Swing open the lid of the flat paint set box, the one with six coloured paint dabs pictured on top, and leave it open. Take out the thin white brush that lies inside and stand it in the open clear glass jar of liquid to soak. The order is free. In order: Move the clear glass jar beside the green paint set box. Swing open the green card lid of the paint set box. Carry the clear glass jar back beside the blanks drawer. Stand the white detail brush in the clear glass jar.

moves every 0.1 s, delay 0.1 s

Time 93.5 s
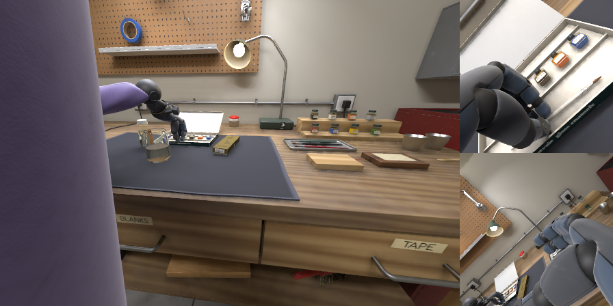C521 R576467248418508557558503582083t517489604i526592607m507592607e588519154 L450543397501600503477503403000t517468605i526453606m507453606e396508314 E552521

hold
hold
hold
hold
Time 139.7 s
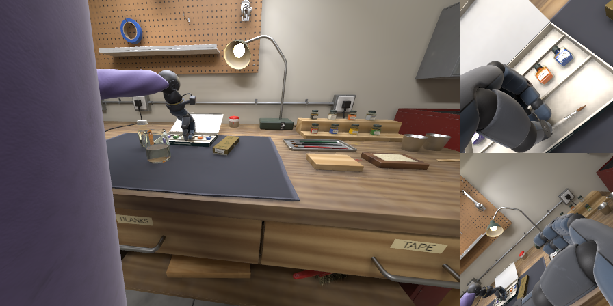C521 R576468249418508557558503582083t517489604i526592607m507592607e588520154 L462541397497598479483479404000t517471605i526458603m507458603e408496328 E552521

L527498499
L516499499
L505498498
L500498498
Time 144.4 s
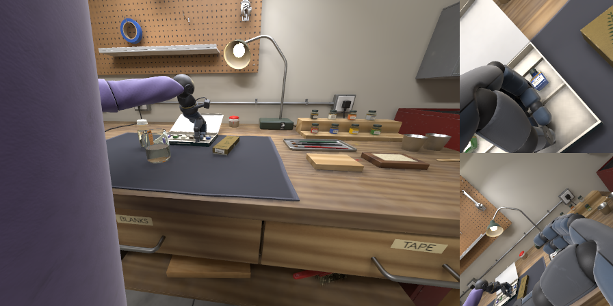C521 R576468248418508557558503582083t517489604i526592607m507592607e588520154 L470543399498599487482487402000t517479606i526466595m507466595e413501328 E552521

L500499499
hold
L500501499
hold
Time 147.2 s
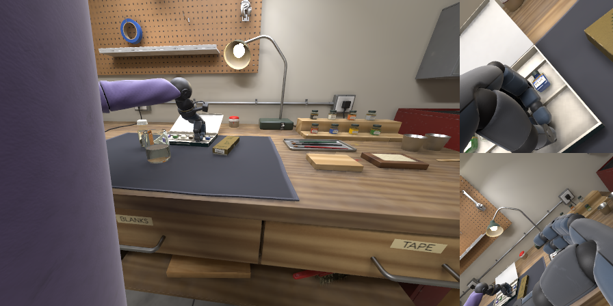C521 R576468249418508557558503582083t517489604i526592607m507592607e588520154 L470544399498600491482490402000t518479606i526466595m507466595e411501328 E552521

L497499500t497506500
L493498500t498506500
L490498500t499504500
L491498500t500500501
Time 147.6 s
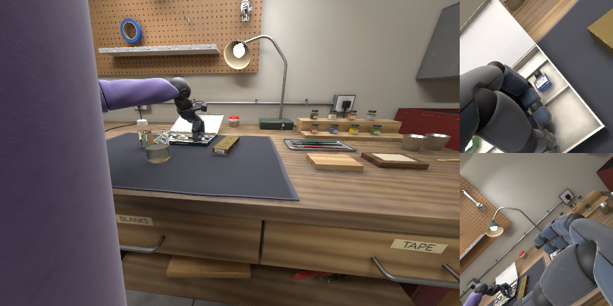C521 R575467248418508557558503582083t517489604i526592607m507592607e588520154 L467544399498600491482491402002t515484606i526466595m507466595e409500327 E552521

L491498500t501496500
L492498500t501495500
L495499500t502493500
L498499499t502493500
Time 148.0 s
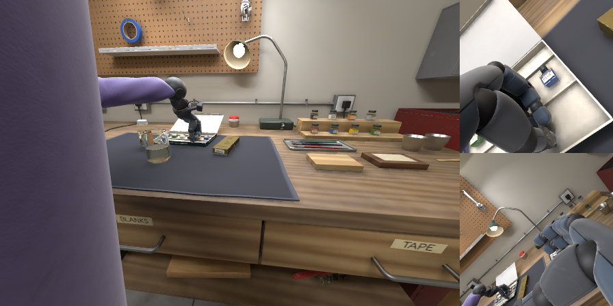C521 R575467248418508557558503582083t517489604i526592607m507592607e588520154 L465544400498600491482491402000t517480607i526466595m507466595e407498327 E552521

hold
Lt501499499
Lt500502499
Lt500502499
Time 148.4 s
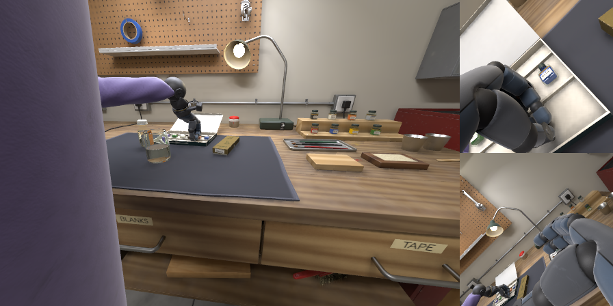C521 R576468249418508557558503582083t517489604i526592607m507592607e588520154 L465544400498600491482491402000t518477606i526466595m507466595e407498327 E552521

Lt500504500
Lt500507500
Lt500508501
hold
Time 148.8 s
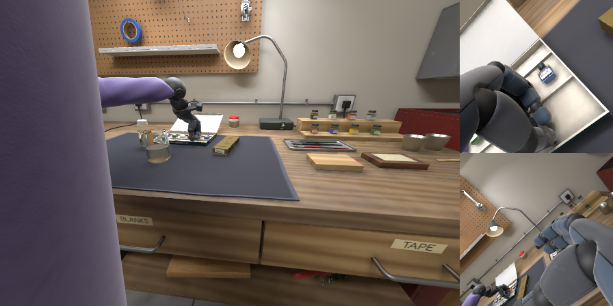C521 R576468248418508557558503582083t517489604i526592607m507592607e588520154 L465544400498600491482491402001t518484606i526466595m507466595e407498327 E552521

Lt499499500
Lt499495500
Lt499494500
Lt500496500
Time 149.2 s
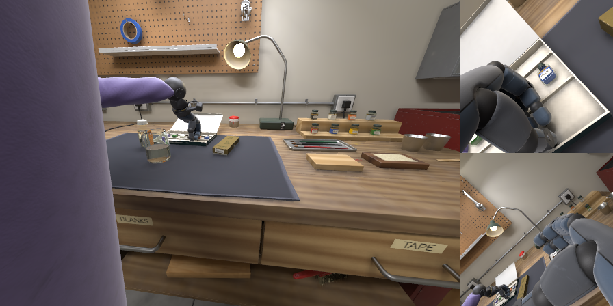C521 R575467248418508557558503582083t517489604i526592607m507592607e588520154 L465544400498600491482491402000t517480606i526466595m507466595e407498327 E552521

hold
hold
Lt500501500
Lt500502500
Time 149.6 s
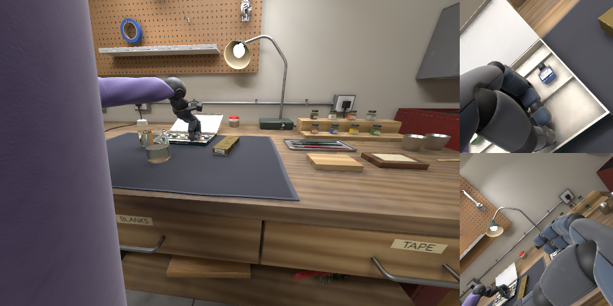C521 R576468248418508557558503582083t517489604i526592607m507592607e588520154 L465544400498600491482491402000t517479606i526466595m507466595e407498327 E552521

L499497499t500503500
L499495499t500504500
L497492500t500501500
L493491502t500498500
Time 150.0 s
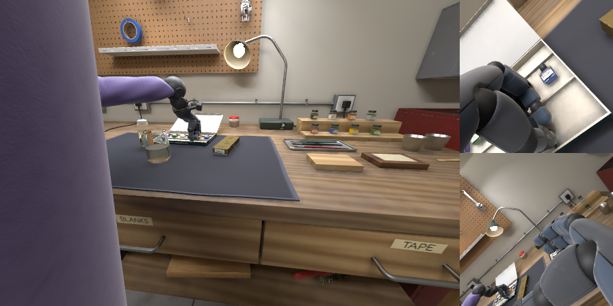C521 R576468248418508557558503582083t517489604i526592607m507592607e588520154 L464543400498600491482491402001t517483606i526466595m507466595e407497327 E552521

L487493505
L481496508
L479498509
L481500507t500499500
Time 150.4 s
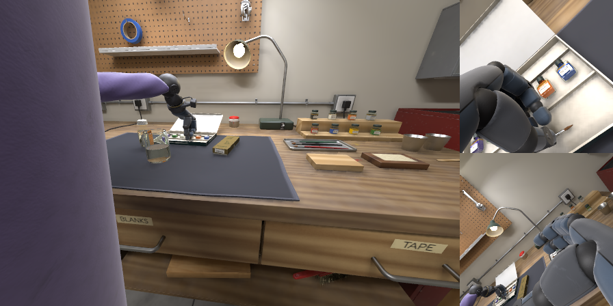C521 R575468248418508557558503582083t517489604i526592607m507592607e588520154 L457542404498600491482491402000t517480606i526466595m507466595e405494326 E552521

L486501504
L492502501
L497501499501500500500
L499500499
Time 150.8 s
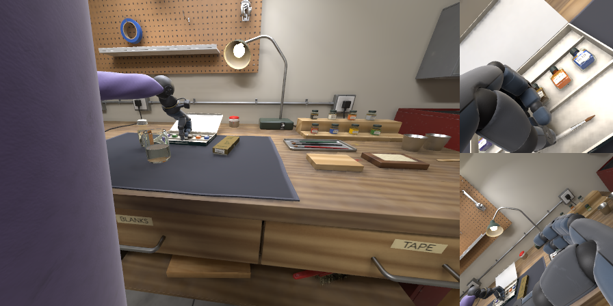C521 R576468249418508557558503582083t517489604i526592607m507592607e588520154 L453543405498600491482491402000t517480606i526466595m507466595e404494326 E552521

hold
L499499498
hold
hold
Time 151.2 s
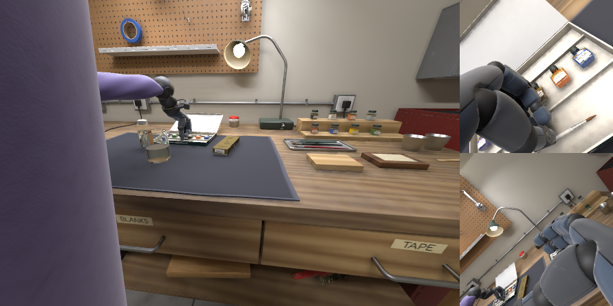C521 R576468248418508557558503582083t517489604i526592607m507592607e588520154 L453543405498600491482491402000t517479606i526466595m507466595e404494326 E552521

L499497498
L499497497e499497500
L499497496e499496501
L500498496e499497500
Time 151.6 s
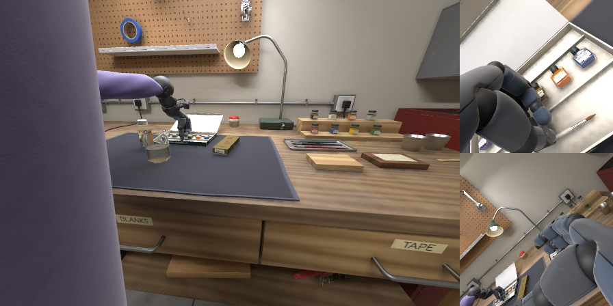C521 R576468248418508557558503582083t517489604i526592607m507592607e588520154 L453543405498600491482491402000t517479606i526466595m507466595e403492326 E552521

L500499497e501500501
L499500498
L496500499
L494498499
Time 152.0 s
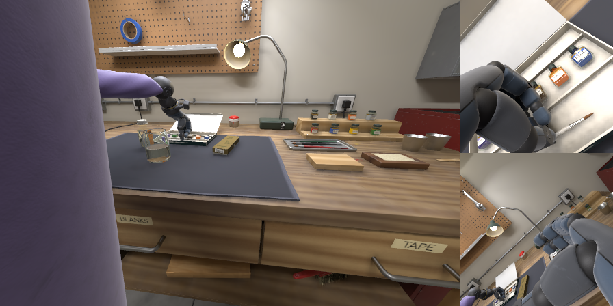C521 R576467248418508557558503582083t517489604i526592607m507592607e588520154 L453543405498600491482491402000t517479606i526466595m507466595e403491326 E552521

L493498499t499501500
L493498499
L493498499
L493498500
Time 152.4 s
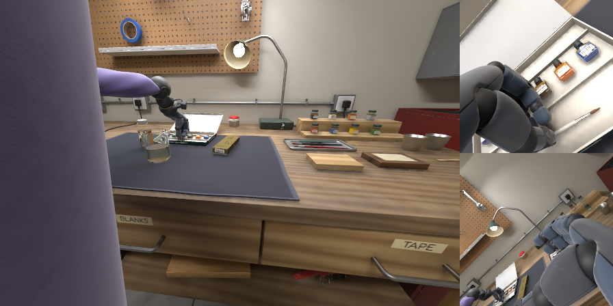C521 R576467248418508557558503582083t517489604i526592607m507592607e588519154 L450543405498600491482491402000t516480606i526466595m507466595e401489326 E552521

hold
Lt500499500
hold
hold
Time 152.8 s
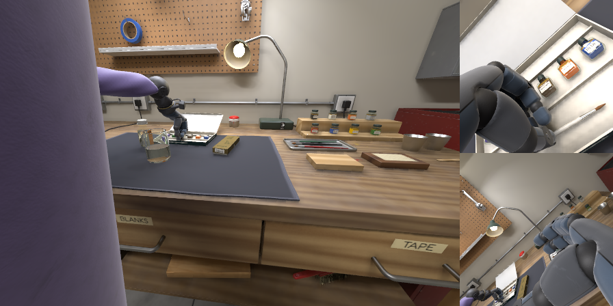C521 R576467248418508557558503582083t517489604i526592607m507592607e588520154 L449543405498600491482491402000t516480606i526466595m507466595e401489325 E552521

hold
hold
L499499497
hold
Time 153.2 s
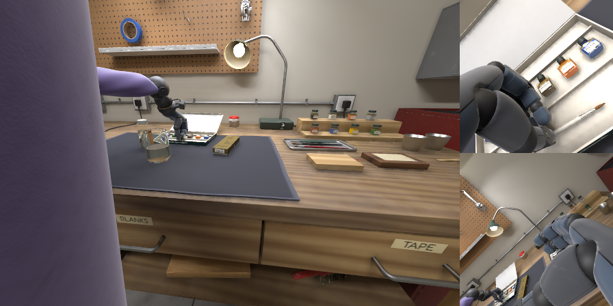C521 R576467248418508557558503582083t517489604i526592607m507592607e588520154 L449543405498600491482491402000t516479606i526466595m507466595e401488325 E552521

Lt500501500
Lt500502500
Lt500503500
hold
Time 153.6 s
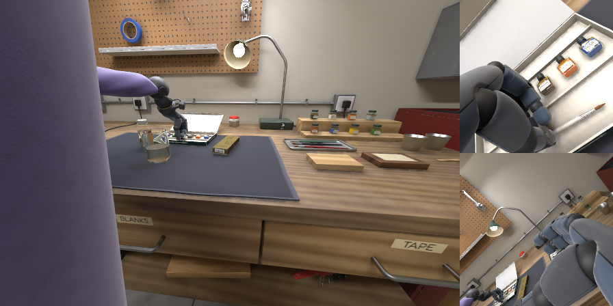C521 R576467248418508557558503582083t517489604i526592607m507592607e588520154 L449543405498600491482491402000t516481606i526466595m507466595e401488325 E552521

Lt500499500
hold
hold
hold
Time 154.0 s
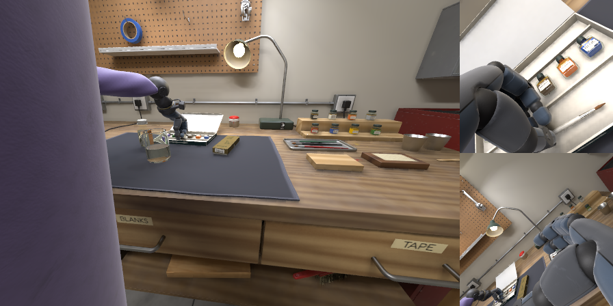C521 R576467248418508557558503582083t517489604i526592607m507592607e588520154 L449543405498600491482491402000t516480606i526466595m507466595e401488325 E552521

Lt500499500
hold
hold
L499495497
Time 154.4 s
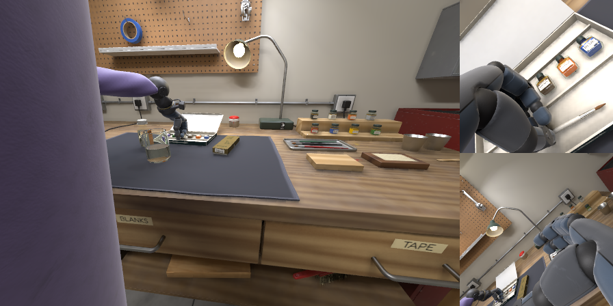C521 R576467248418508557558503582083t517489604i526592607m507592607e588520154 L449543405498600491482491402000t516480606i526466595m507466595e401488325 E552521

L501493496
L510493495
L520494493
L527496491
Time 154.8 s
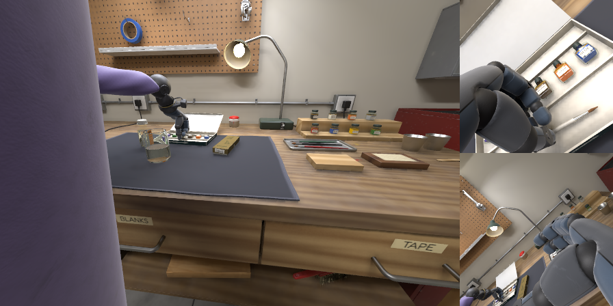C521 R576467249418508557558503582083t517489604i526592607m507592607e588520154 L454542404498600491482491402000t516480606i526466595m507466595e402490326 E552521

L529497491
L526499492
L522501493
L514503496
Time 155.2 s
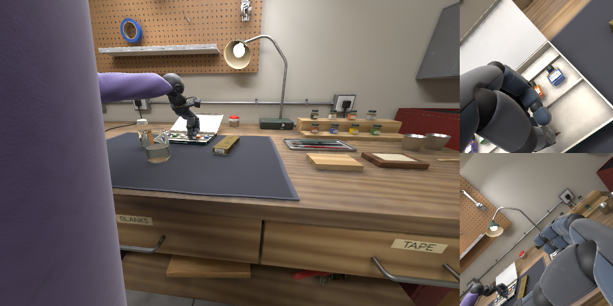C521 R576467248418508557558503582083t517489604i526592607m507592607e588519154 L465542401498600491482491402000t516480606i526466595m507466595e408497327 E552521

L507504497
L502503498
hold
hold
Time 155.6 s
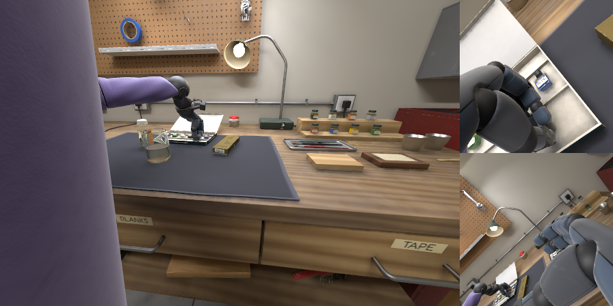C521 R576467248418508557558503582083t517489604i526592607m507592607e588519154 L467543401498600491482491402000t516480606i526466595m507466595e410499328 E552521

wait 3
L499498499
hold
hold
L499499501
L498500502
L496500501
L494499501
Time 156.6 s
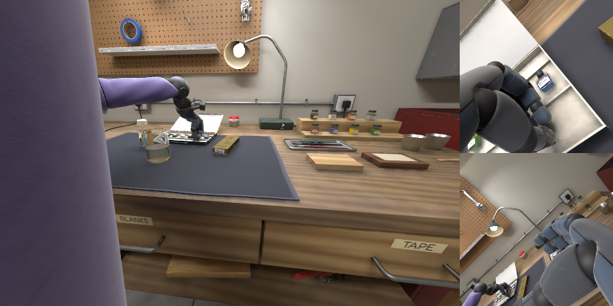C521 R576467249418508557558503582083t517489604i526592607m507592607e588520154 L467544402498600491482491402000t516480606i526466595m507466595e410499328 E552521

L492498501
L492498501
L493498501
L493498501
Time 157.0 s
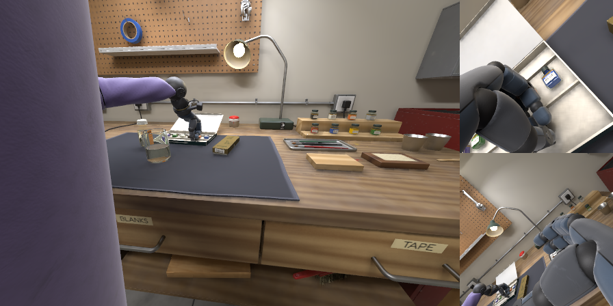C521 R575467248418508557558503582083t517489604i526592607m507592607e588519154 L464544403498600491482491402000t516480606i526466595m507466595e409498327 E552521

L493498501
L494498501
L496498500
hold
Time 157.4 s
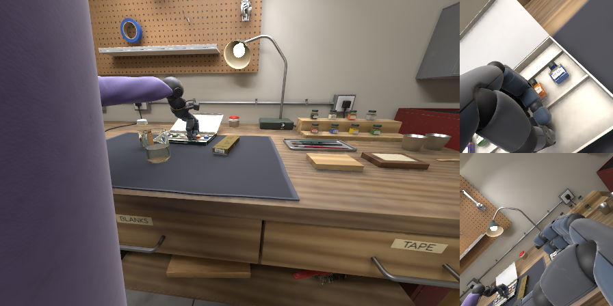C521 R575467248418508557558503582083t517489604i526592607m507592607e588520154 L461544404498600491482491402000t516480606i526466595m507466595e408497327 E552521

hold
hold
L496498500
L494498501
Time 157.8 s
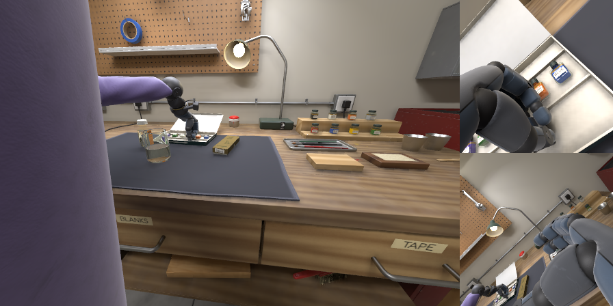C521 R576467248418508557558503582083t517489604i526592607m507592607e588520154 L461544404498600491482491402000t516480606i526466595m507466595e408497327 E552521

L493498501
L493498501
L493498501t500501500
L494498501t500502500
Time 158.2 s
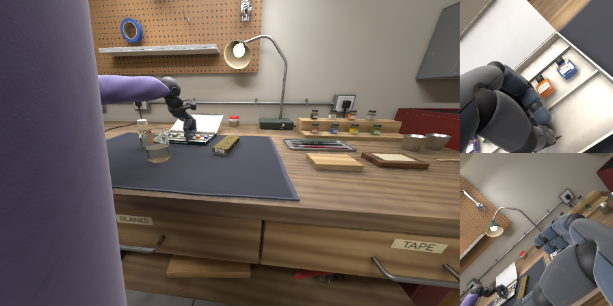C521 R575467248418508557558503582083t517489604i526592607m507592607e588520154 L458544405498600491482491402000t516480606i526466595m507466595e407496327 E552521

Lt500503500
Lt500501500
Lt500499500
Lt500498500
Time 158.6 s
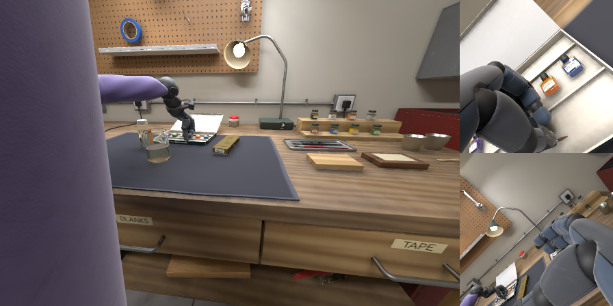C521 R576467248418508557558503582083t517489604i526592607m507592607e588520154 L457543406498600491482491402000t516482606i526466595m507466595e406496327 E552521

hold
hold
L500499498
hold
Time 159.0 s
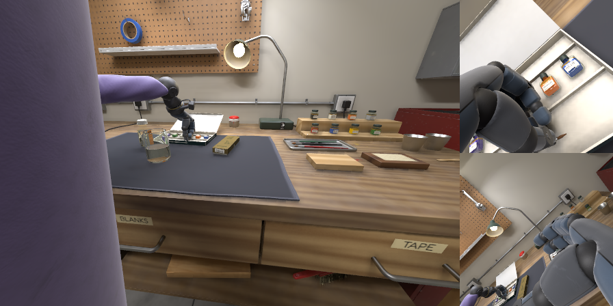C521 R575467248418508557558503582083t517489604i526592607m507592607e588519154 L457543406498600491482491402000t516480606i526466595m507466595e406496327 E552521

Lt500501500
Lt501502500
hold
Lt501503500
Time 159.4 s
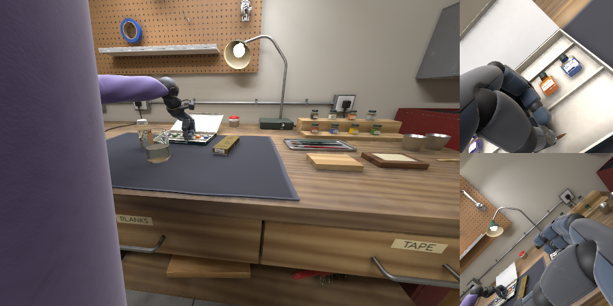C521 R575467248418508557558503582083t517489604i526592607m507592607e588520154 L457544406498600491482491402000t517480606i526466595m507466595e406496327 E552521

L500497498
L500496498
L502495498t501499500
L508495496t500497500
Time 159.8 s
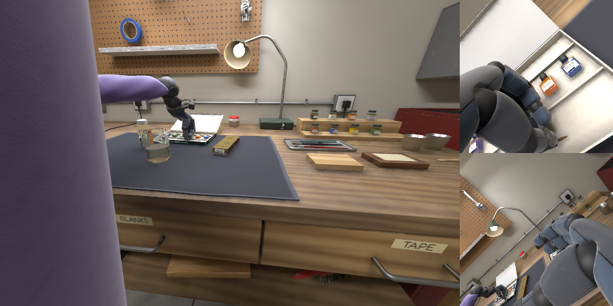C521 R575467248418508557558503582083t517489604i526592607m507592607e588520154 L458543405498600491482491402001t517483606i526466595m507466595e407496327 E552521

L512497494t499497500
L513499494
L509501495
L505502497
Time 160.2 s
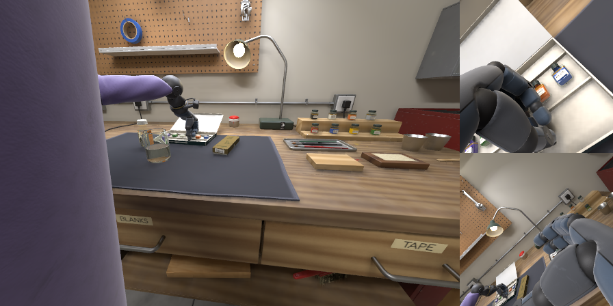C521 R576467248418508557558503582083t517489604i526592607m507592607e588520154 L463543404498600491482491402000t517480606i526466595m507466595e409498328 E552521

L501502498
hold
hold
hold
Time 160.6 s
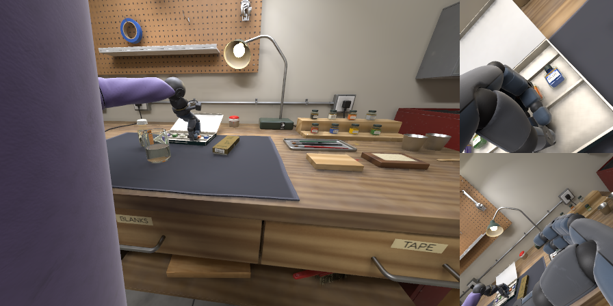C521 R575467248418508557558503582083t517489604i526592607m507592607e588519154 L463544404498600491482491402000t517480606i526466595m507466595e409498327 E552521

L498498498
L497498497
L495498497
L494498499
L493499500
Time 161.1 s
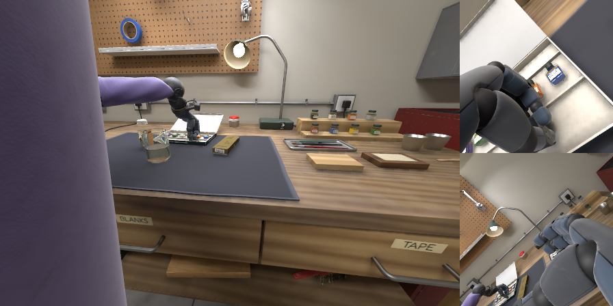C521 R575467248418508557558503582083t517489604i526592607m507592607e588519154 L462544403498600491482491402000t517480606i526466595m507466595e407497327 E552521

L493498501
L493498502
L493498502
L493498502
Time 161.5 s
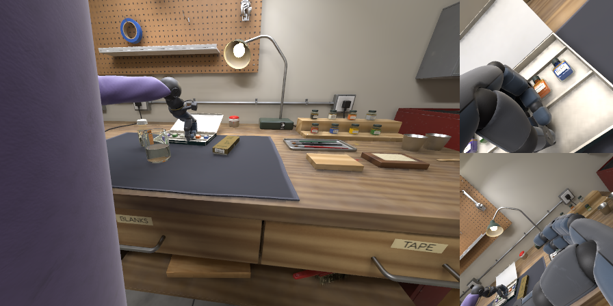C521 R576467248418508557558503582083t517489604i526592607m507592607e588520154 L459544404498600491482491402000t517480606i526466595m507466595e407496327 E552521

L493498501
hold
L498498499
hold
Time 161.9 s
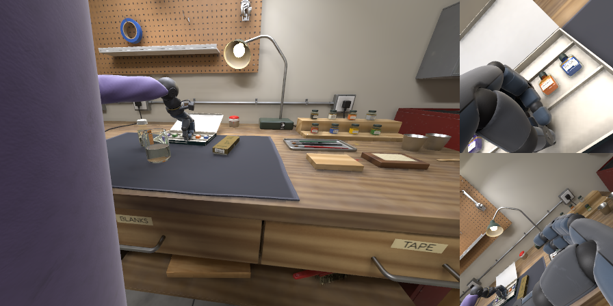C521 R575467248418508557558503582083t517489604i526592607m507592607e588520154 L457544405498600491482491402000t517480606i526466595m507466595e406496327 E552521

hold
L500497498
L499496498
L497496498
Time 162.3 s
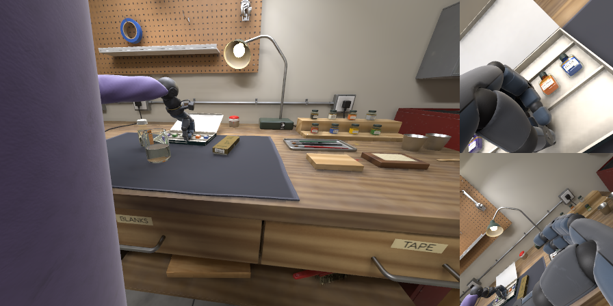C521 R575467248418508557558503582083t517489604i526592607m507592607e588520154 L457544405498600491482491402000t517480606i526466595m507466595e406495327 E552521

L496497498
L497499498
L498501499
L499501500
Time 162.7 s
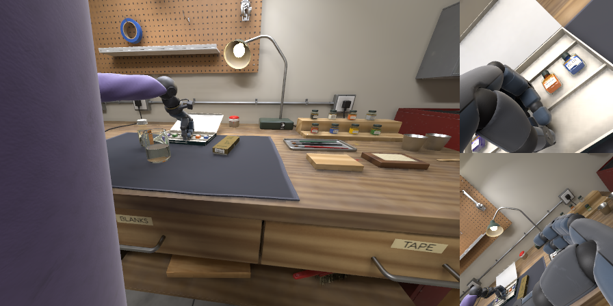C521 R575467248418508557558503582083t517489604i526592607m507592607e588520154 L456543405498600491482491402000t517480606i526466595m507466595e405495327 E552521

L500500500
L500500500
L499500500t500501500
L499500500t500502500
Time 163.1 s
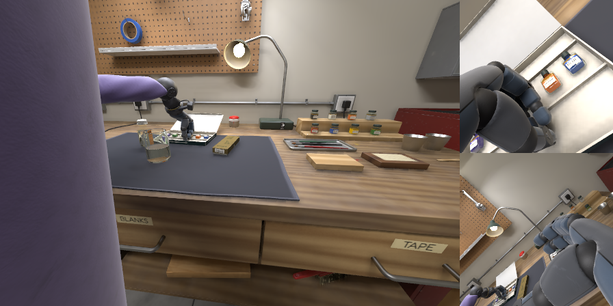C521 R576467248418508557558503582083t517489604i526592607m507592607e588520154 L456544406498600491482491402000t516480606i526466595m507466595e406496327 E552521

L500501499t501503500
hold
hold
Lt502500501
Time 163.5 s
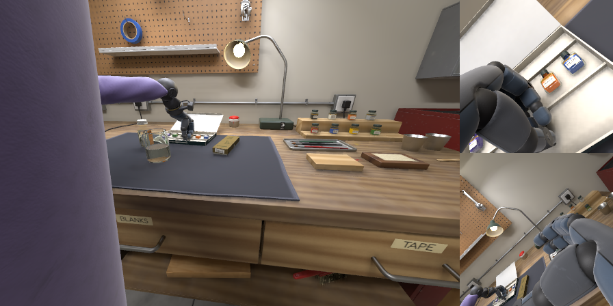C521 R576467248418508557558503582083t517489604i526592607m507592607e588520154 L456544406498600491482491402000t517481606i526466595m507466595e406496327 E552521

Lt502497500
Lt502496500
L500501497t502498500
L501501495
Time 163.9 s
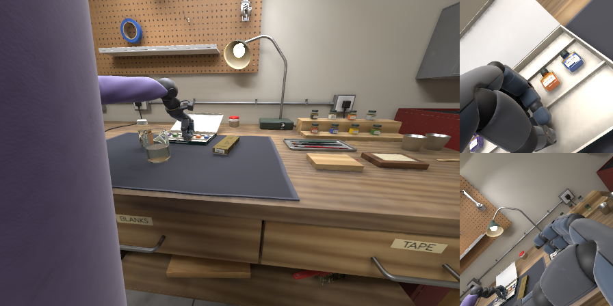C521 R576467248418508557558503582083t517489604i526592607m507592607e588520154 L456544406498600491482491402000t518478606i526466595m507466595e406496327 E552521

L502501494t501502501
L502501494t501505501
L502501494t500508501
L502501494t500509500
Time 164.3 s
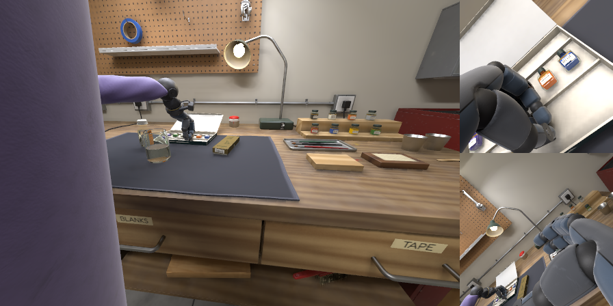C521 R576467248418508557558503582083t517489604i526592607m507592607e588520154 L457544405498600492482491402000t518478606i526466595m507466595e406495327 E552521

L502501494t500508500
Lt500507500
Lt500504500
Lt500500501
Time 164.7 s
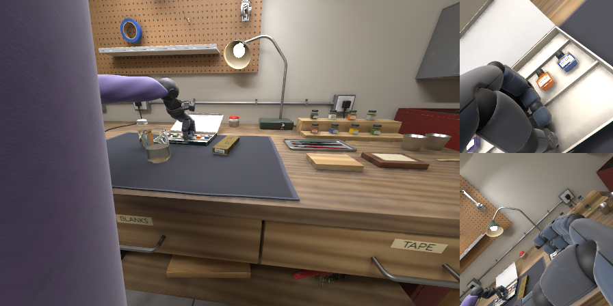C521 R576467248418508557558503582083t517489604i526592607m507592607e588520154 L458544404498600491482491402003t518485606i526466595m507466595e405495326 E552521

Lt500496500
Lt500495500
Lt501493500
Lt501492500
